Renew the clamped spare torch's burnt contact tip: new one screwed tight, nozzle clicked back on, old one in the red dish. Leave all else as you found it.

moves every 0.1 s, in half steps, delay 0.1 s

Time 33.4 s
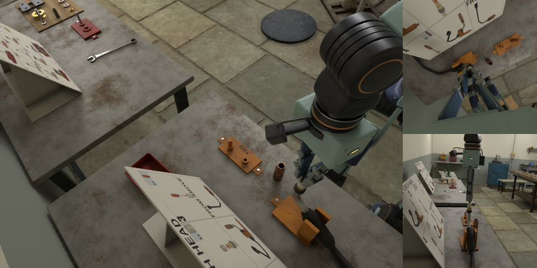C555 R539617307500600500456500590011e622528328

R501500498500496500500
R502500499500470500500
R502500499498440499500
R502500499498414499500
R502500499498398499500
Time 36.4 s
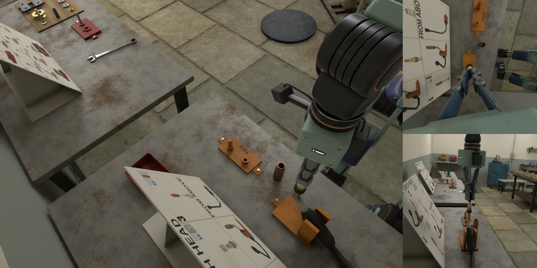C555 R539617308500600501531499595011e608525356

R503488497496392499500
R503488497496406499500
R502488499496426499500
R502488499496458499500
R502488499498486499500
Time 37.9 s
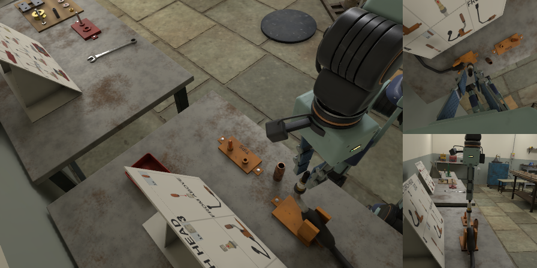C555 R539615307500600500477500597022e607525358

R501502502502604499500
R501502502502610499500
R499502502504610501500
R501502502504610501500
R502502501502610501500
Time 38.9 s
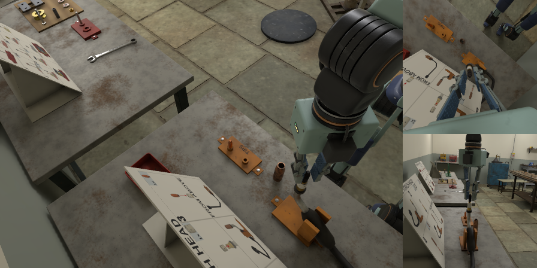C555 R539616308500600500597500474022e613524349

R502502499502608499500
R501502498502610499500
R501502498502610501500
R500500500504610501500
R501500498502612501500
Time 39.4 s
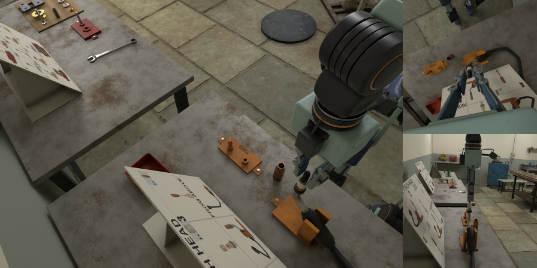C555 R540616307500600500536500407022e615524344

R501500498502610501500
R500500500502610499500
R499500498502610499500
R499502498502610501500
R499500498502610501500
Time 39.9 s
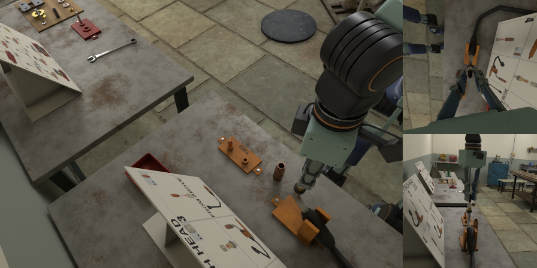C555 R540617307500600500430500428022e618525339

R498498499502610501500
R498500499502610501500
R498500499502610501500
R498500501502610501500
R498500501502610501500
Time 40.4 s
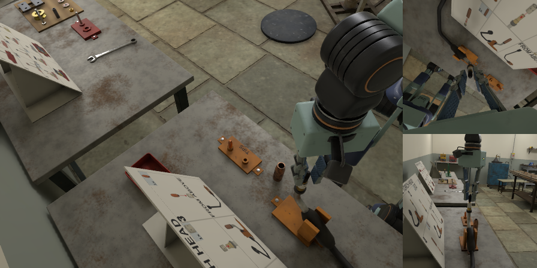C555 R539616307500600500401500514022e620526334

R498500501502610499500
R498500499502602499500
R500502500502586501500
R500500500502560501500
R499500502502526501500
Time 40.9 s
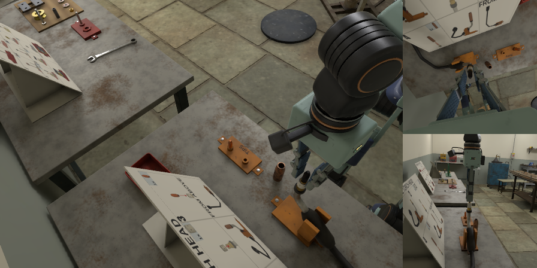C555 R539616307500600500454500589022e622528329

R500500500500506500500
hold
R500500500
R498502499500500500478
hold
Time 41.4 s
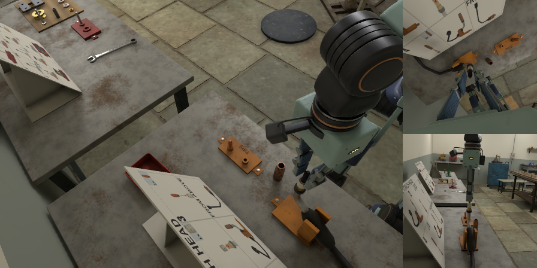C555 R539616307500600500456500590022e622528328

hold
hold
hold
hold
R502498501500484500500
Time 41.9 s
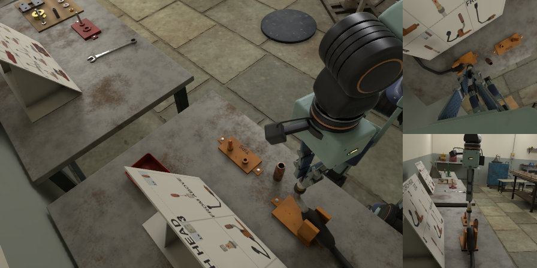C555 R539617307500600500456500590010e621528328

R502498501500454500500
R502498501498424499500
R502498501498404499500
R502498501498394499500
R502496501498392499500
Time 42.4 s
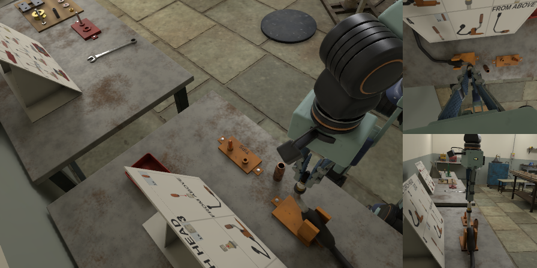C555 R539617307500600500407500538010e620527333

R502496501496392499500
R502496501496388499500
R502496501496388499500
R501496502498390499500
R501496502498392499500
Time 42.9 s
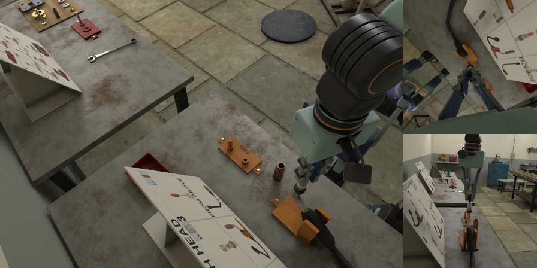C555 R540617307499600500420500440011e618525339

R501494502498390499500
R499494502498390499500
R499494502498390499500
R499494502498390499500
R499494502496390499500
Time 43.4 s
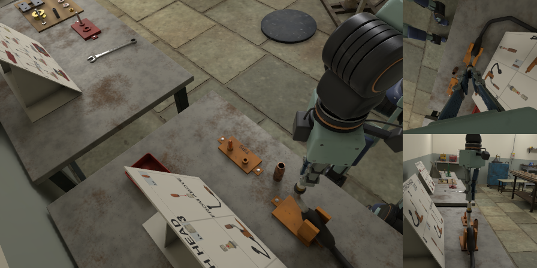C555 R540616307500600501511501401011e616524344

R499492502496388499500
R500492500498390499500
R498492499496392499500
R498492499496390499500
R498492499496390501500
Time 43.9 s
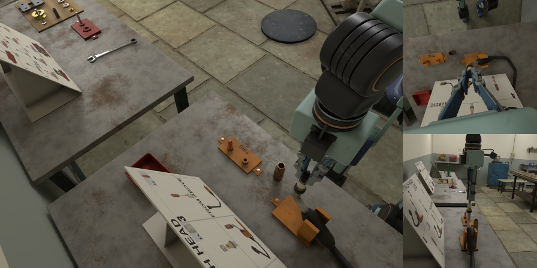C555 R539616308500600501587500451011e613524348

R498490499496390501500
R499490498496390499500
R501490498496390499500
R501490498496392499500
R501490498496390499500
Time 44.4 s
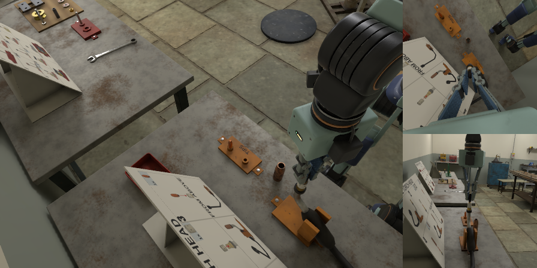C555 R539616308500600501587500549011e610524353

R501488498496388499500
R501488498496390499500
R502488499496390499500
R502488499496390499500
R502486499498396499500
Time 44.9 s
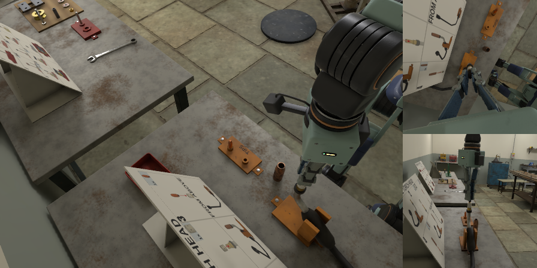C555 R538617307500600500500500600011e607525357

R502486499498414499500
R504496501498440499500
R499506502498472499500
hold
R502502501
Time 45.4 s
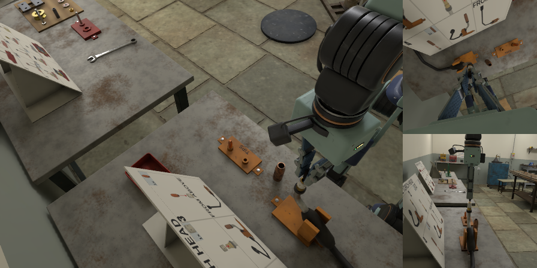C555 R539615307500600500447500585011e606525360

hold
hold
R499482502
R495468505e497498510
R483478516498502501500e492500521
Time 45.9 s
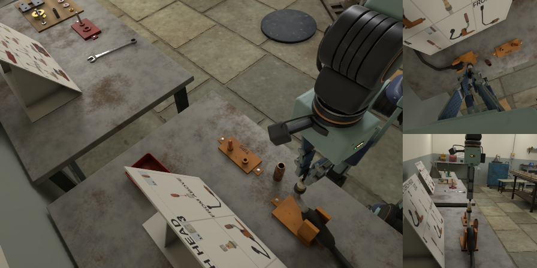C555 R539612307500600500447500585011e606525361

R469500529495506505500e490502526
R453516543493508509500e489504538
R439524555490512512500e486506548
R430528563488514513500e485508554
R428530565487514515500e484512556
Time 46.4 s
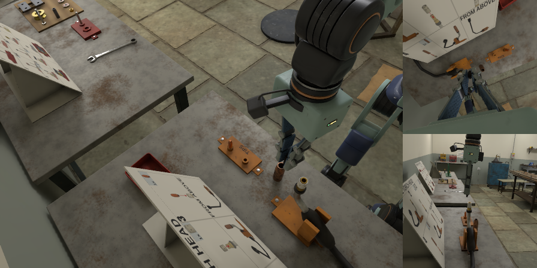C555 R525615320491599493455502589011e602527371

R425532566487514517500e482516557
R424532564487514517500e481520553
R423532559487512515500e476524547
R420534554487512515500e471530544
R416538547489514516500e464544548
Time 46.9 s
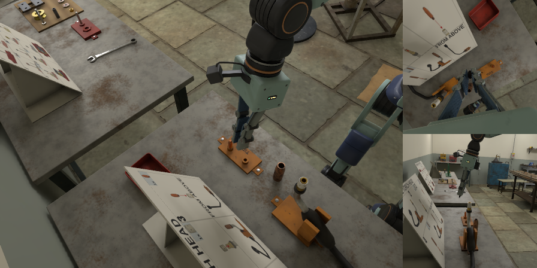C555 R504624337477596483465508593011e596533386

R410540539489516516500e456558552
R408542526489514516500e453568547
R408544516487514515500e454566529
R407548505487514515500
R406548494489514516500
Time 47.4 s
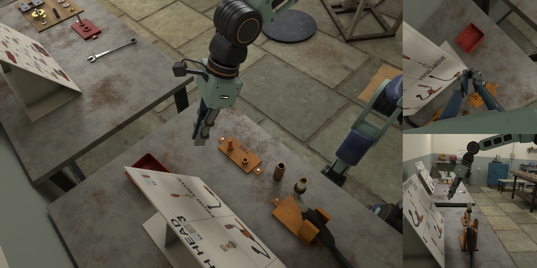C555 R479636344462590477476514596011e583551395

R409548485489514516500
R410548474489514516500
R413548469489512516500
R421544470492512514500
R439532474492510512500
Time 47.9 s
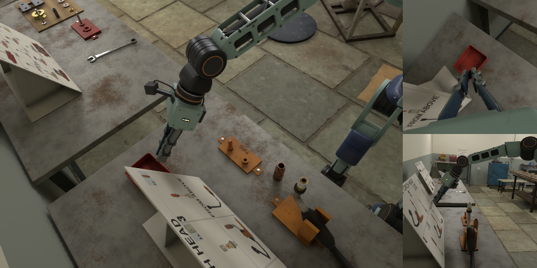C555 R457648339450583474484521596011e571571386

R458522480495506509500
R479512488498504506500
R493504494
hold
hold
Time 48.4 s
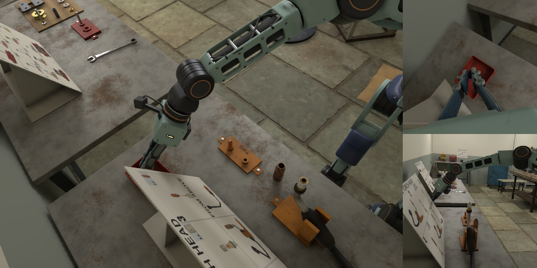C555 R449652336444579474487523596011e569577382

hold
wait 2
R498512499
R498524499
R500532500
R499528502
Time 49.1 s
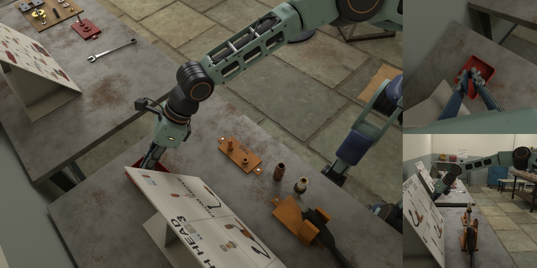C555 R449656335445579474487523596011e568579382

R499526502
R499522502500500500514
hold
hold
hold
